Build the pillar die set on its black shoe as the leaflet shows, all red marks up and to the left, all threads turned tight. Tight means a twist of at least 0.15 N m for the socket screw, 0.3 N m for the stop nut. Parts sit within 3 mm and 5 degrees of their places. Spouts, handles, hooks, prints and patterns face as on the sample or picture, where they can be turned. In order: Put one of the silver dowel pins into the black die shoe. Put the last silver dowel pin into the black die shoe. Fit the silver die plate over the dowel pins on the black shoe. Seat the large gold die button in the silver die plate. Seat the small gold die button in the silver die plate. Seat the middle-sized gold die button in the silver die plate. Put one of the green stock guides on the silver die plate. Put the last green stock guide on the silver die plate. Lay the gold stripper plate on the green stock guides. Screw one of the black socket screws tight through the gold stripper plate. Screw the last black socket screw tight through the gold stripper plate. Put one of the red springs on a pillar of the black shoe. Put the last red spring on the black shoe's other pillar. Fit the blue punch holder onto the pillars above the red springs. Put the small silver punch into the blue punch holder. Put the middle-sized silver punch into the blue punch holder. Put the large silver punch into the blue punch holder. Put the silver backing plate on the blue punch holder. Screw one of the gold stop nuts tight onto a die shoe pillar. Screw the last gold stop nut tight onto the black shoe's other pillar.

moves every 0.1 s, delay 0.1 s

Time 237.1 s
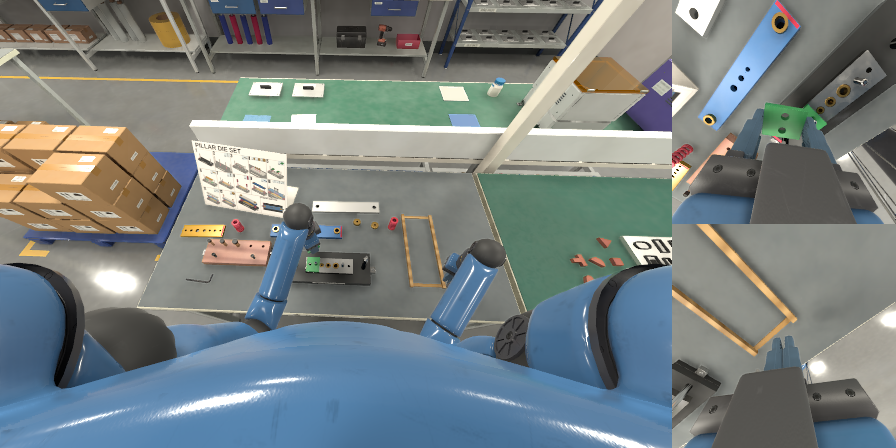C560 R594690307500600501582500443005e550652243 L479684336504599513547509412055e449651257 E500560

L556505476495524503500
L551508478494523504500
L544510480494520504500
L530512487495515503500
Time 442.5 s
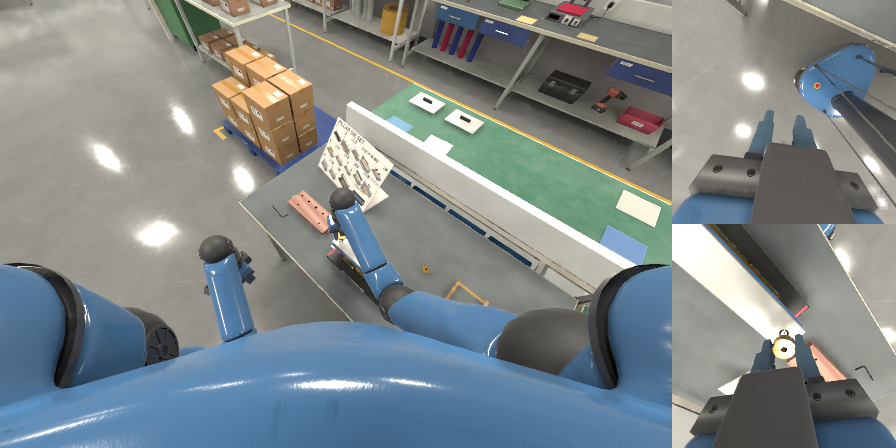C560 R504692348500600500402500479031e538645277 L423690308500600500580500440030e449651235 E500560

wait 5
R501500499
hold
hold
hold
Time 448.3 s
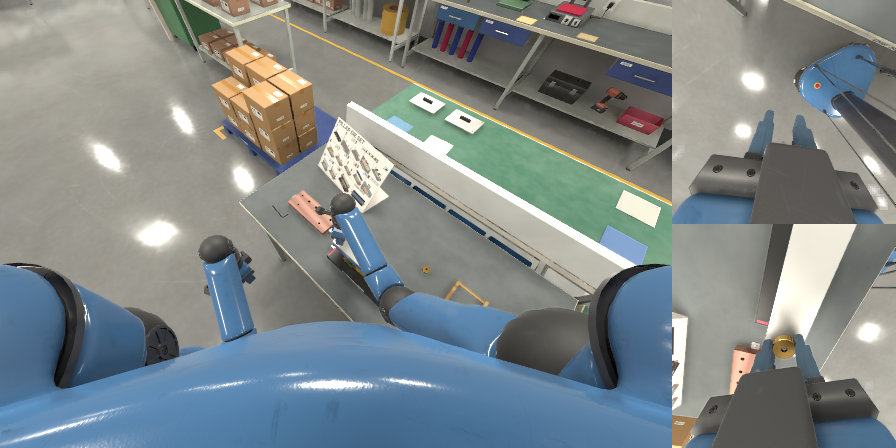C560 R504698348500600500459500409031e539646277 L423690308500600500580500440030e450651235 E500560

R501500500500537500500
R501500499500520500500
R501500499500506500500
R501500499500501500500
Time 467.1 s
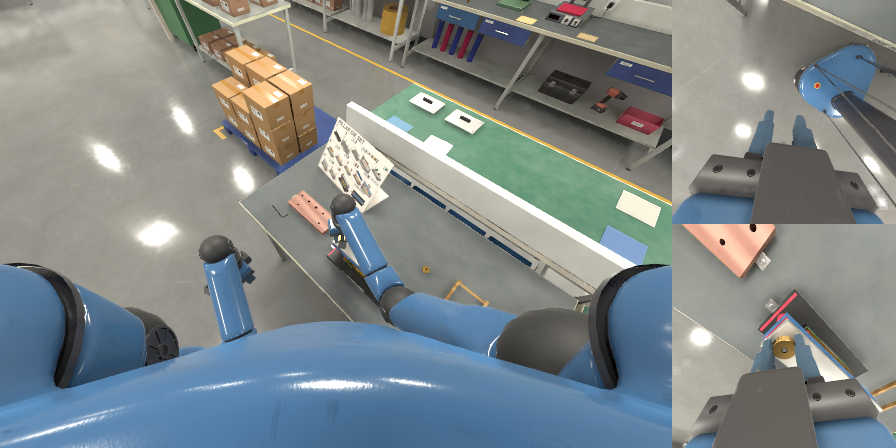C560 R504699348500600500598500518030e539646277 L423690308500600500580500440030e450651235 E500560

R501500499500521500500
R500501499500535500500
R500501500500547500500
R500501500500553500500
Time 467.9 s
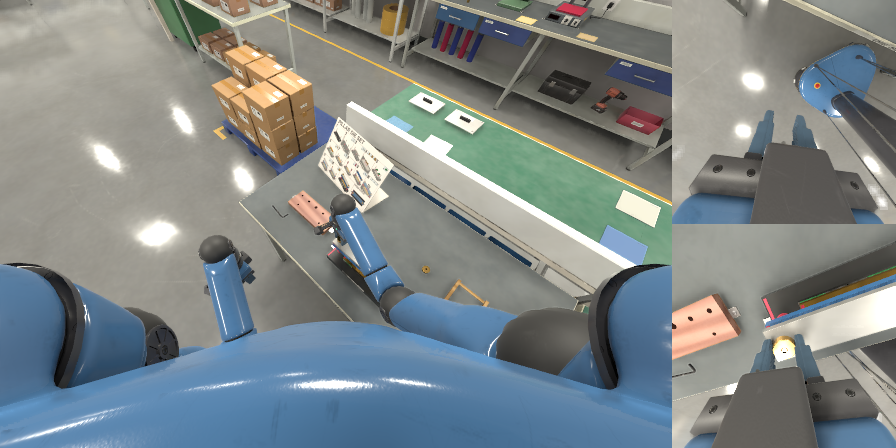C560 R504699348500600500548500413030e539646277 L423690308500600500580500440030e450651235 E500560

R500501500500555500500
R500501500500551500500
R500500500500544500500
R500500500500529500500
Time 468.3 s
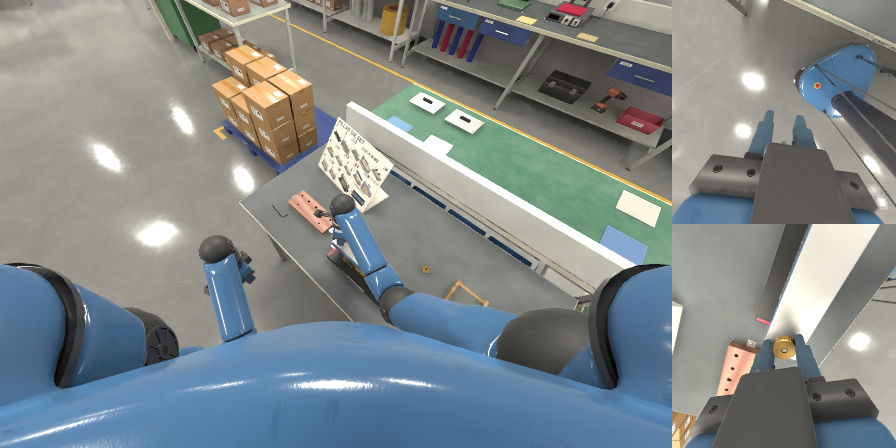C560 R504699348500600500467500405031e539646277 L423690308500600500580500440030e450651235 E500560

R500500500500514500500
hold
hold
R501500500500513500500
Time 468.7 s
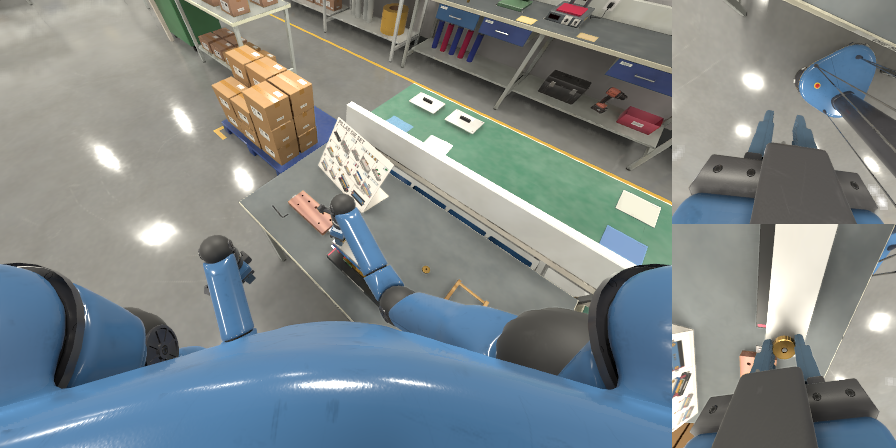C560 R504699348500600500457500410031e539646277 L423690308500600500580500440030e450651235 E500560

R501500500500523500500
R500500500501517500500
hold
R500500500500502500500
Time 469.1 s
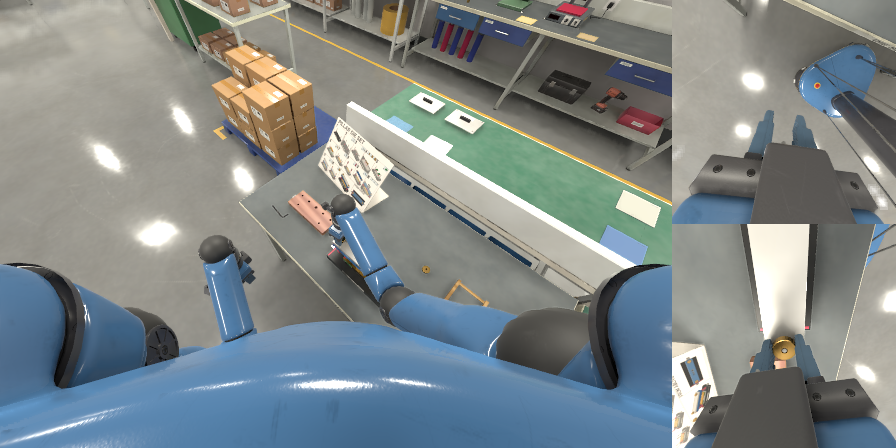C560 R504699348500600500439500420031e539646277 L423690308500600500580500440030e450651235 E500560

hold
R500500500500503500500
R500500500500513500500
R500500500500521500500
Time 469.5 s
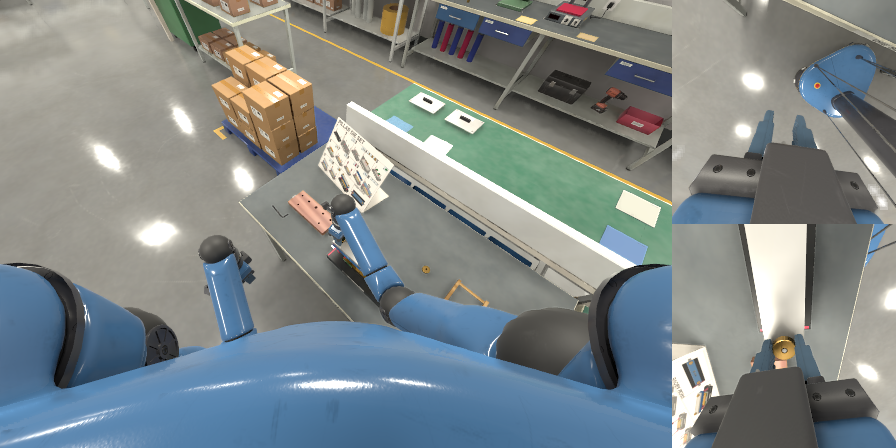C560 R504699348500600500433500426031e539646277 L423690308500600500580500440030e450651235 E500560

R500500500500516500500
hold
hold
R500500500500501500514
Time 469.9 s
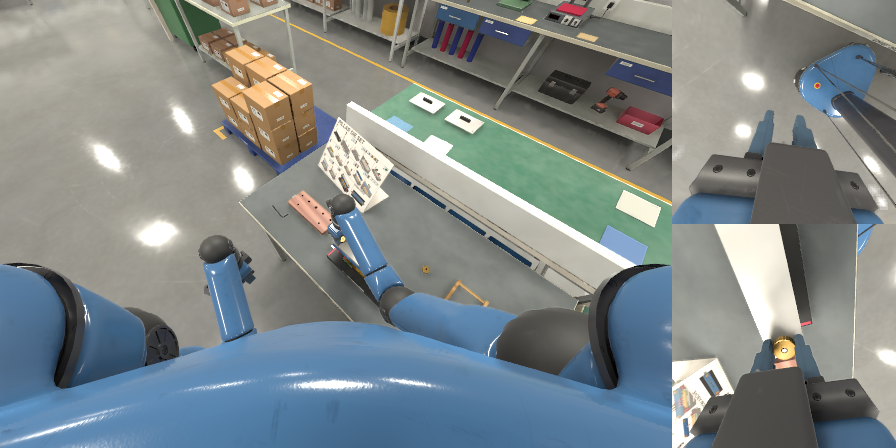C560 R504699348500600500424500435030e539646277 L423690308500600500580500440030e450651235 E500560

hold
hold
hold
hold
hold
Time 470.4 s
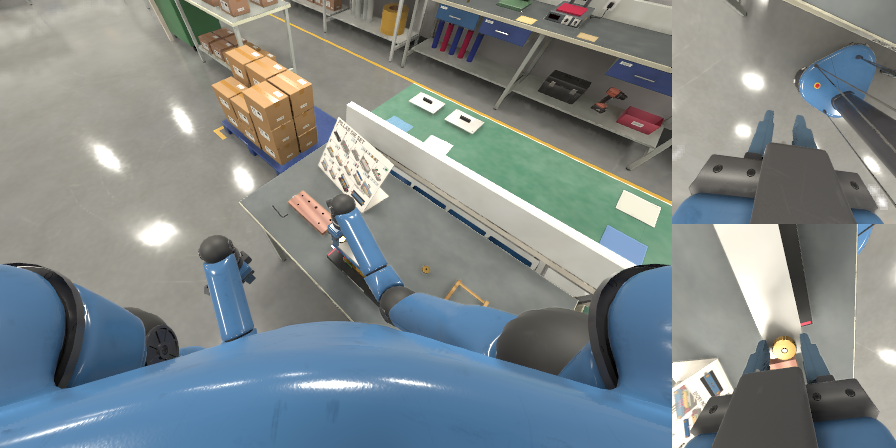C560 R504699348500600500424500436045e539646277 L423690308500600500580500440030e450651235 E500560

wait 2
R500492500
R501485500
R502479500500497500500
R505476501500493500500
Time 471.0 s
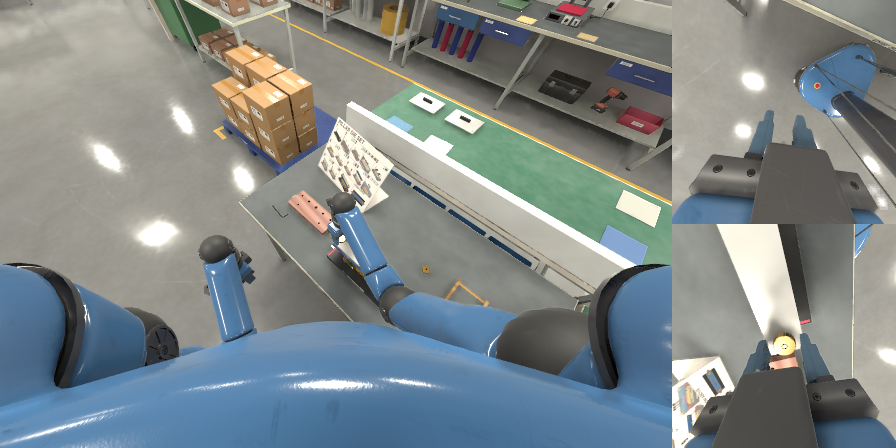C560 R504696348500600500423500436045e539646277 L423690308500600500580500440030e450651235 E500560

R515481504500488500500
R526490507500483500500
R538500510500477500500
R547507513500472500500
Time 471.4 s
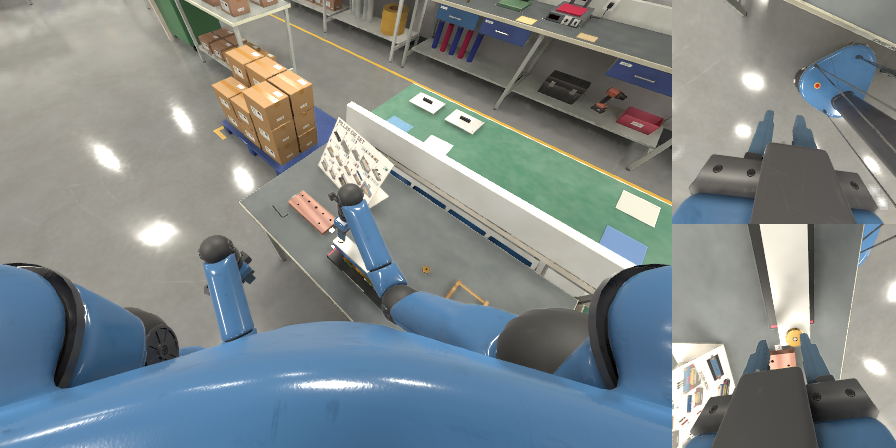C560 R511688350500600500436500423045e541646278 L423690308500600500580500440030e450651235 E500560

R552513515500469500500
R553516515500468499500
R551519514500468499500
R548522513500468500500
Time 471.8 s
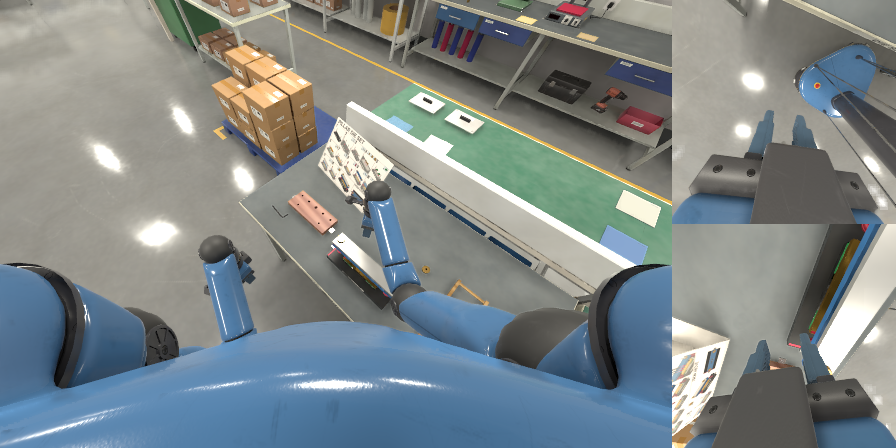C560 R535694357500600500483500402045e549646279 L423690308500600500580500440030e449651235 E500560

R540524511500472500500
R531524509501476499500
R519521505501482499500
R508516502500489500500
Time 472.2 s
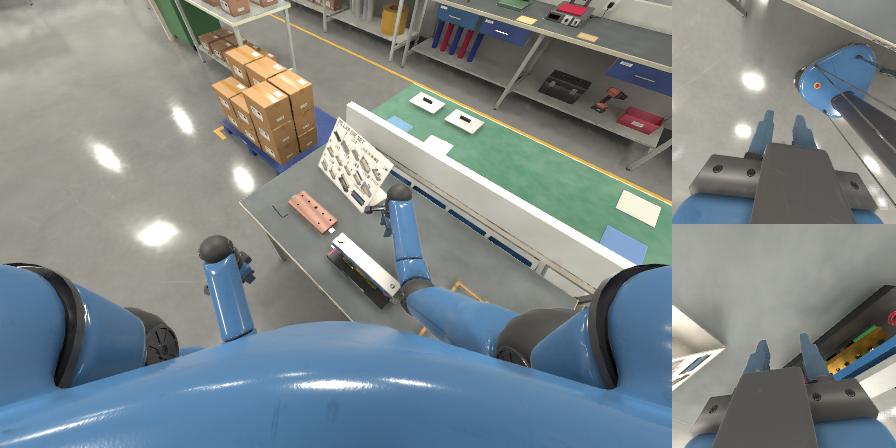C560 R550704362500600500519500402045e552645282 L423690308500600500580500440030e449651235 E500560

R502509501500495500500
hold
hold
hold
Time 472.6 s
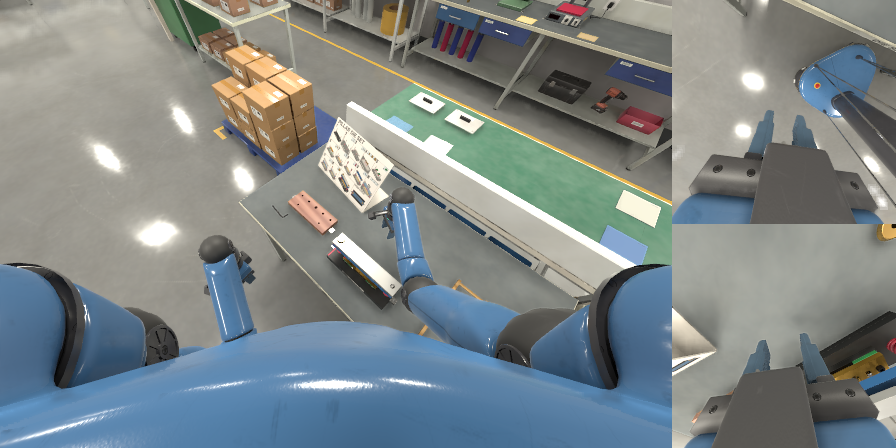C560 R553708362500600500529500404045e553645282 L423690308500600500580500440030e450651235 E500560

B499500500
B491500500
B476501500
B461502500
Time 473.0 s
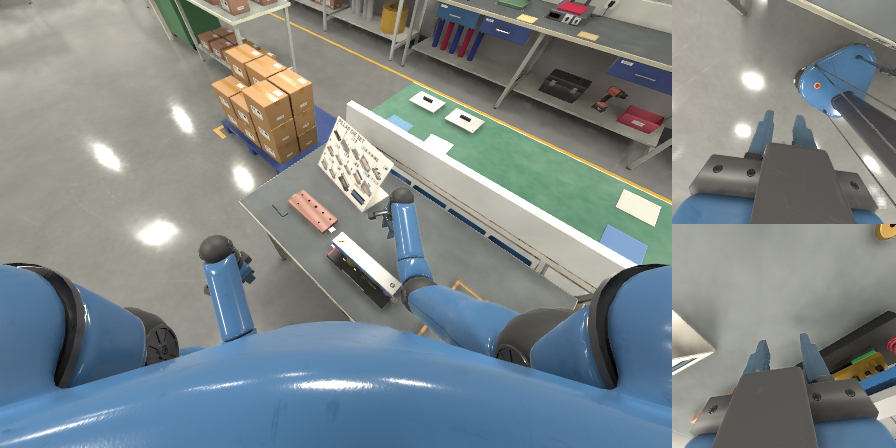C560 R553709361500600499529499404045e553645282 L423690307500600499580500440030e449651234 E500560

B452502500
B450502499
B457502499
B470502500
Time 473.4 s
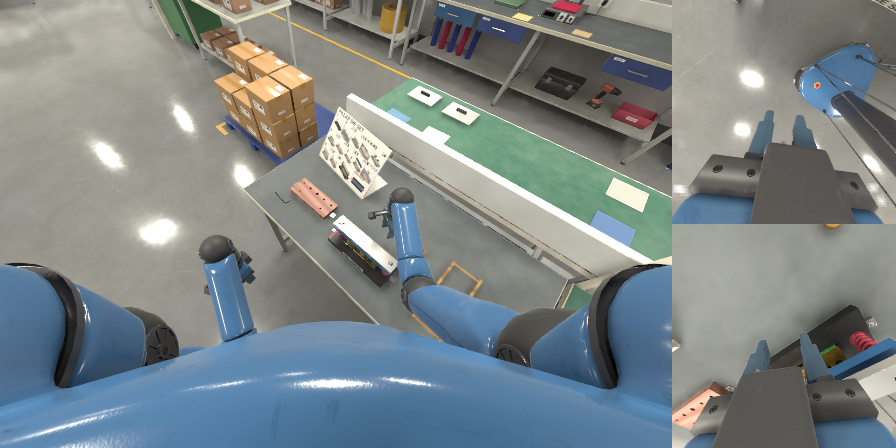C560 R553708363500600500529500404045e553645287 L423689309500600500580500440030e450651240 E500560

B487501500
hold
hold
hold
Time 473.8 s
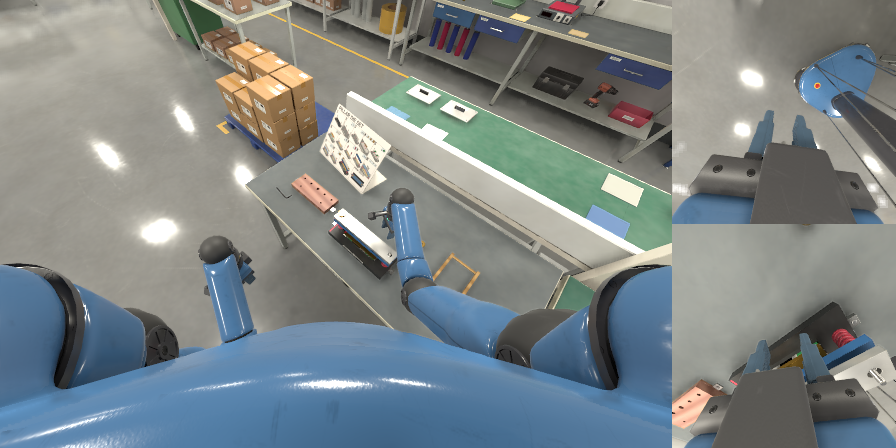C560 R553708362500600500529500404045e553645282 L423690308500600500580500440030e450651235 E500560

hold
hold
hold
R500499499
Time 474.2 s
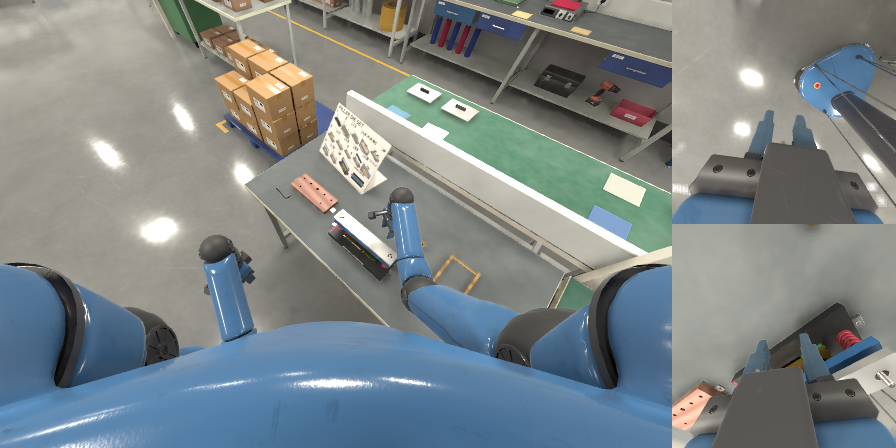C560 R553708363500600500529500404045e553645283 L423690308500600500580500440030e449651236 E500560

hold
hold
R501497501500496500500
R503491499500490500500
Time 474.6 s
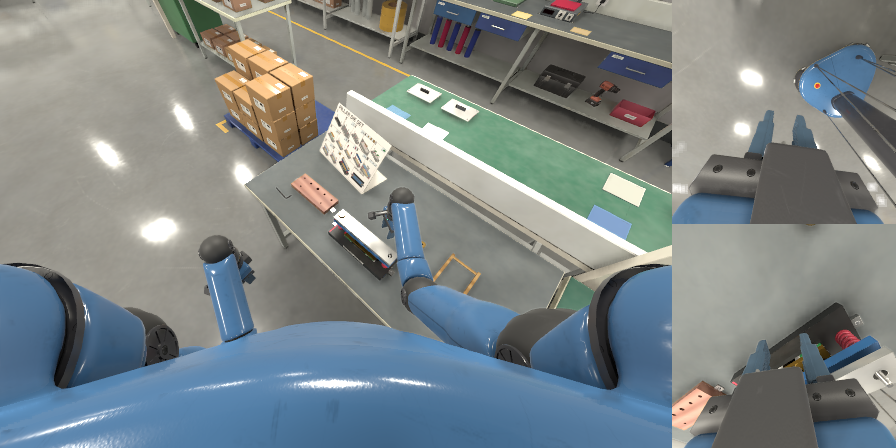C560 R553708362500600500531500405045e553645281 L423690307500600500580500440030e450651234 E500560

R511488497500483500500
R519489496500476500500
R528496496500469500500
R534502497500464500500
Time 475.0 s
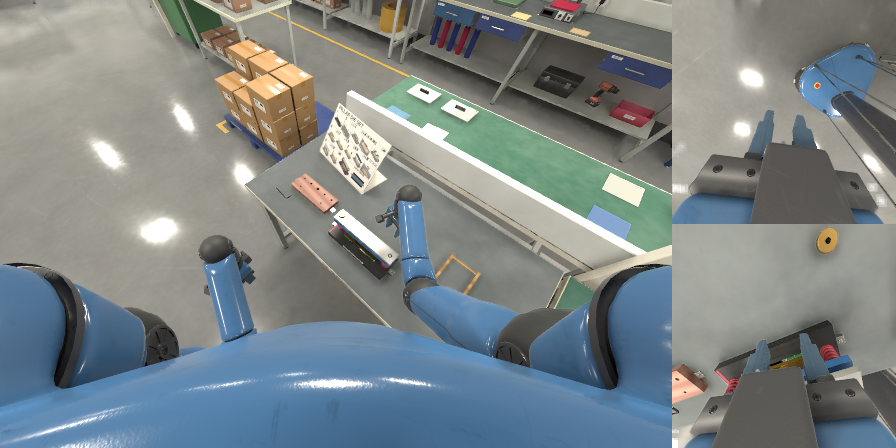C560 R559704362500600500557500418045e555645283 L423690308500600500580500440030e450651236 E500560

R537508497500461500500
R537511496500461500500
R536511496500461500500
R535512495500460499500
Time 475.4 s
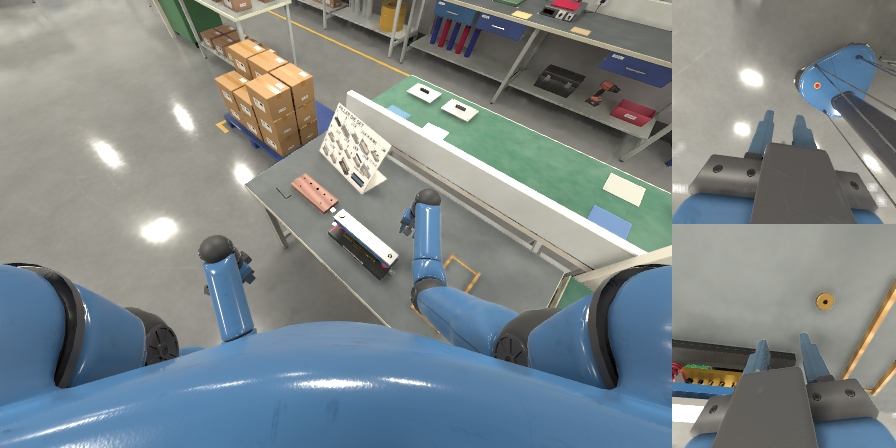C560 R577708359499600500596501471045e560645282 L423690308500600500580500440030e449651235 E500560

R534514496500460499500
R533516496500462500500
R528519497500464500500
R522520498500468499500
